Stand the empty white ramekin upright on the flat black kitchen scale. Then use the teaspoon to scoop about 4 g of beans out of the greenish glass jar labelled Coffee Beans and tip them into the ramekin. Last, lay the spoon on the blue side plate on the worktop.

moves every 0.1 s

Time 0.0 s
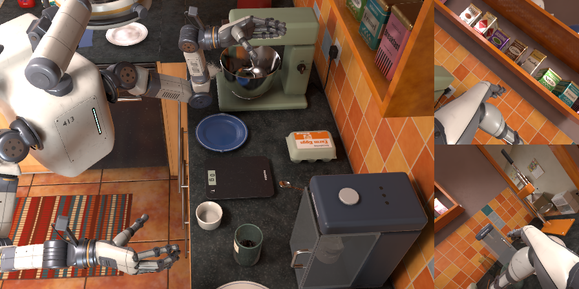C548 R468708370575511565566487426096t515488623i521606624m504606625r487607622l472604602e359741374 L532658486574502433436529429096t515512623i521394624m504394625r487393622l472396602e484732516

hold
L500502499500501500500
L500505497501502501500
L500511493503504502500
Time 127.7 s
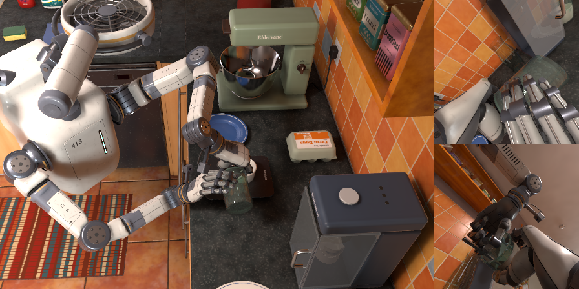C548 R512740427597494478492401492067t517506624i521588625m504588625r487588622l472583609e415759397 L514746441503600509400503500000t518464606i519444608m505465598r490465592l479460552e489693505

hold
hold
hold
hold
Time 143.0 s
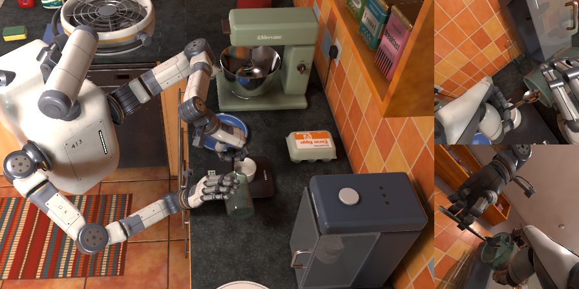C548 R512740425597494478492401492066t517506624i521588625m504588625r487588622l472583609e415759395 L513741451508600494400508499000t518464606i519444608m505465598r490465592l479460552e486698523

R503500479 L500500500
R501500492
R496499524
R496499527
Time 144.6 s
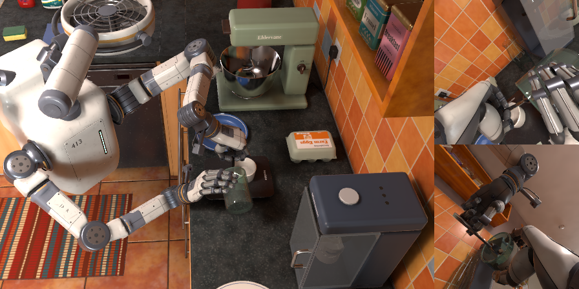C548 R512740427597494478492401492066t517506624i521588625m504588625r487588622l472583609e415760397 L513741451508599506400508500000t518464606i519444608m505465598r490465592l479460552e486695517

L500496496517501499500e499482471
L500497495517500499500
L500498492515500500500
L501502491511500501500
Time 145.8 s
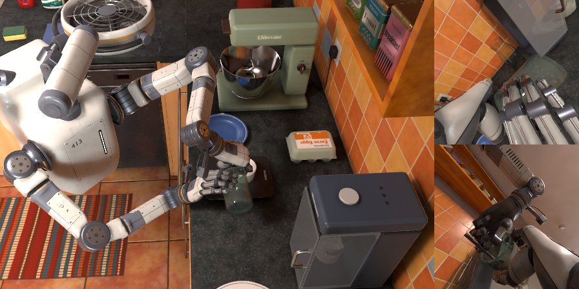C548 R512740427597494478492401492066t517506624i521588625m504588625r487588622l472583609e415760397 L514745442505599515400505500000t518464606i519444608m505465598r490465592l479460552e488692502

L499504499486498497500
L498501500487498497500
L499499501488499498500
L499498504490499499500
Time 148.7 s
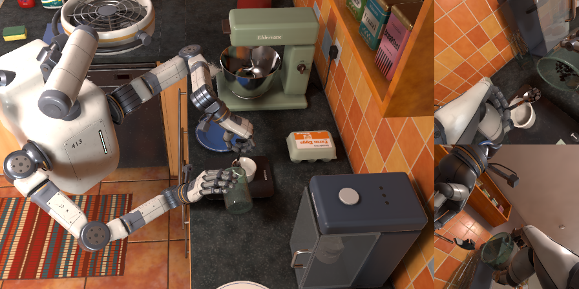C548 R512740427597494478492401492066t517506624i521588625m504588625r487588622l472583609e415760397 L520749467508599489402509518000t518464606i519444608m505465598r490465592l479460552e479717541

L519511515500515500500
L518511514501515500500
L517512512501515499500
L517512512501514499500
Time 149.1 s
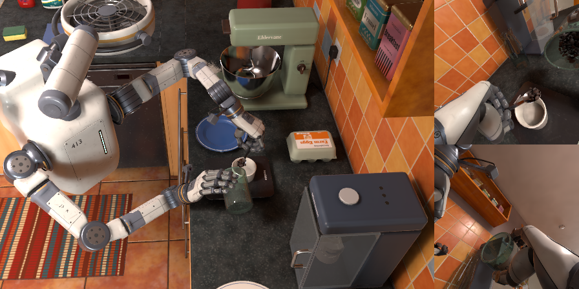C548 R512740427597494478492401492066t517506624i521588625m504588625r487588622l472583609e415760397 L528754473505599489409509540000t518464606i519444608m505465598r490465592l479460552e473725547

L516511512501513499500
L513510509503511498500
L510508506505508496500
L506505503508505494500
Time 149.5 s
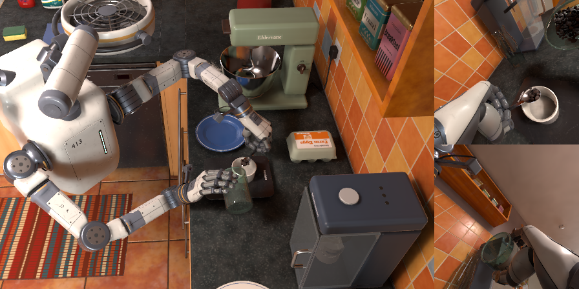C548 R512740427597494478492401492066t517506624i521588625m504588625r487588622l472583609e415760397 L533758477508600494416510553000t518464606i519444608m505465598r490465592l479460552e472726548

L502503502511503492500
L500499500513501491500
L499496499513500490500
L498496498514500490500
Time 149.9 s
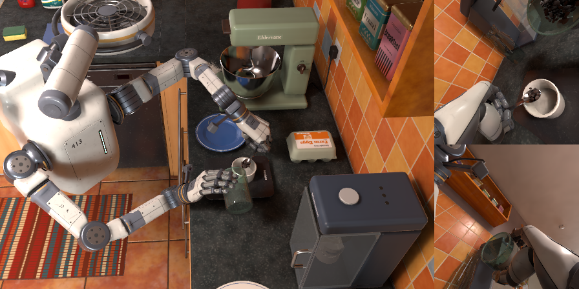C548 R512740427597494478492401492066t517506624i521588625m504588625r487588622l472583609e415760397 L534757477521597513418511557000t518464606i519444608m505465598r490465592l479460552e474724546

L497495497515500490500
L497495496515500489500
L497495495514500489500
L496494495514500490500
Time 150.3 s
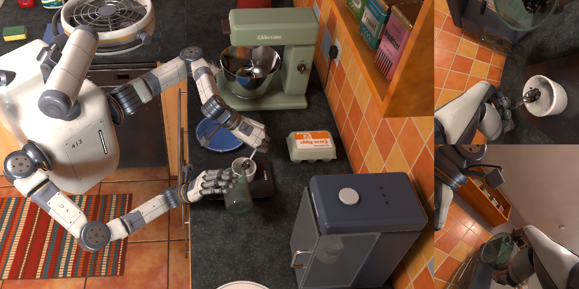C548 R512740427597494478492401492066t517506624i521588625m504588625r487588622l472583609e415760397 L533755476536587533420511559000t518464606i519444608m505465598r490465592l479460552e479719542

L495494494515501490500
L495495493515501489500
L495495493515500489500
L495495493513500490500
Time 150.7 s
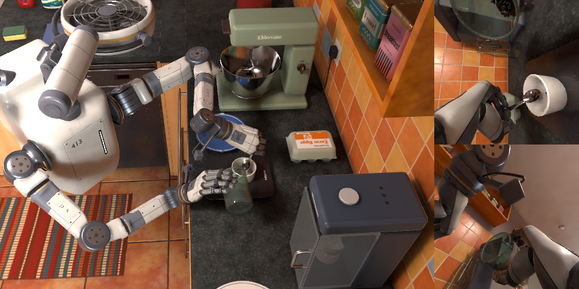C548 R512740427597494478492401492066t517506624i521588625m504588625r487588622l472583609e415760397 L531752474549570551422510562000t518464606i519444608m505465598r490465592l479460552e484713533

L495496493511500492500
L496496496508500495500
L498496498
L500496500498500502500
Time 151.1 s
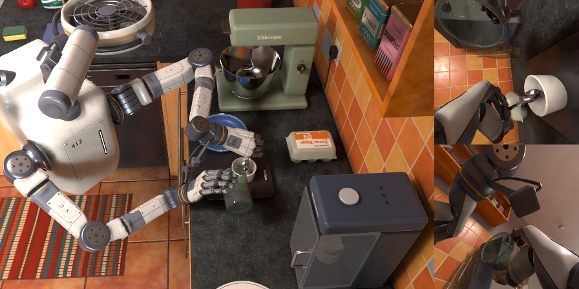C548 R512740427597494478492401492066t517506624i521588625m504588625r487588622l472583609e415760397 L530750472553562557423509563000t518464606i519444608m505465598r490465592l479460552e487711528

L502494502493500505500
L503493504489500508500
L503493505487499510500
L503493505486500510500
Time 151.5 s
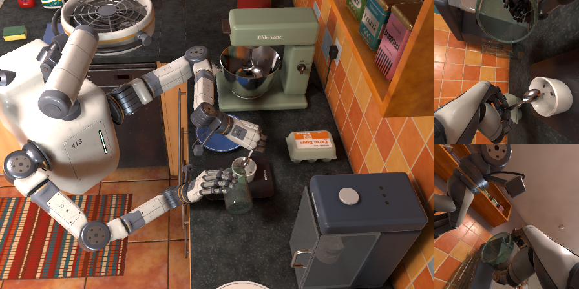C548 R512740427597494478492401492066t517506624i521588625m504588625r487588622l472583609e415760397 L531748474546575547421510561000t518464606i519444608m505465598r490465592l479460552e484713534

L503493504486500509500
L503495504488500508500
L502496502491500507500
L501497501493500505500
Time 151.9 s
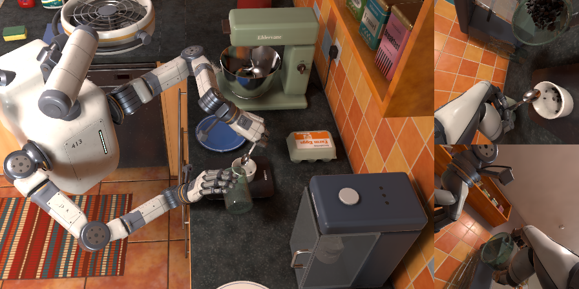C548 R512740427597494478492401492066t517506624i521588625m504588625r487588622l472583609e415760397 L532746474535588531420510559000t518464606i519444608m505465598r490465592l479460552e480716539

L500498501496500503500
L500499501498500501500
hold
hold
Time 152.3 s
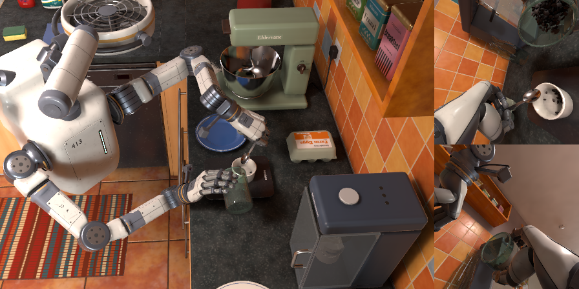C548 R512740427597494478492401492066t517506624i521588625m504588625r487588622l472583609e415760397 L532745475533590529420511559000t518464606i519444608m505465598r490465592l479460552e480717540

L497498498500497500500
L493496495499494501500
L487492491498490501500
L482489488497486502500
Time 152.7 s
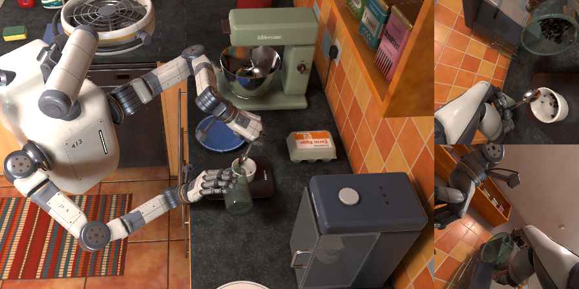C548 R512740427597494478492401492066t517506624i521588625m504588625r487588622l472583609e415760397 L528743472529591530413511549000t518464606i519444608m505465598r490465592l479460552e482714537

L479488485496483502500e511476477
L478489484496482503500e510474474
L478490484496482503500
L478493483496483503500
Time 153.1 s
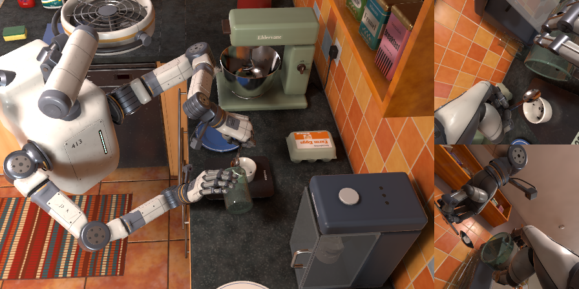C548 R512740427597494478492401492066t517506624i521588625m504588625r487588622l472583609e415760397 L519739466518593531404510527000t518464606i519444608m505465598r490465592l479460552e486704526

L482495481497485502500
L486497480498488501500e504481470
L493500479500491500500e500478472
L498502479501494500500e498480472
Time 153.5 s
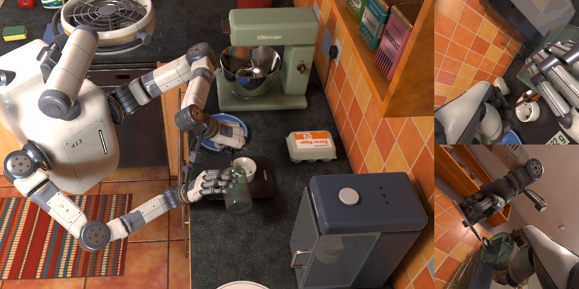C548 R512740427597494478492401492066t517506624i521588625m504588625r487588622l472583609e415760397 L513738456511594531401509507000t518464606i519444608m505465598r490465592l479460552e488695512

L501503480502496501500e498484473
L502503481503497501500e499489474
L502505483503498501500
L502506486501498502500
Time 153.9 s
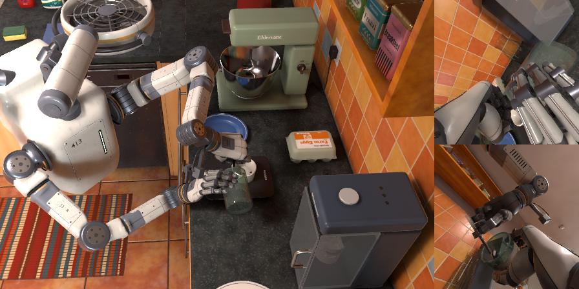C548 R512740427597494478492401492066t517506624i521588625m504588625r487588622l472583609e415760397 L513739449508593535400508503000t518464606i519444608m505465598r490465592l479460552e488690501

L502506489498499502500
L501506491495500502500
L501506492492500502500
L502507493490499501500
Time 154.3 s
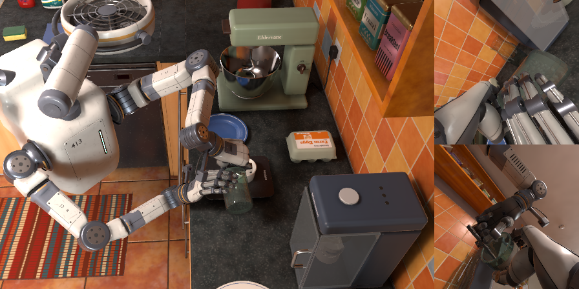C548 R512740427597494478492401492066t517506624i521588625m504588625r487588622l472583609e415760397 L514743444504596527400504501000t518464606i519444608m505465598r490465592l479460552e489692499

L501507495488499500500
L500507496487499499500
L499505497486499498500
L499503499485498497500
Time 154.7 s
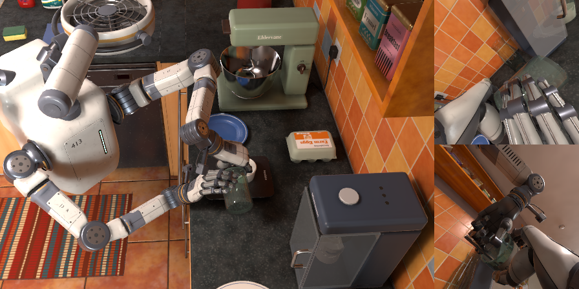C548 R512740427597494478492401492066t517506624i521588625m504588625r487588622l472583609e415760397 L514745441506599511400506499000t518464606i519444608m505465598r490465592l479460552e490695505

L499501501486498497500
L499499502489499498500
L499498505492500500500
L498498509494501500500
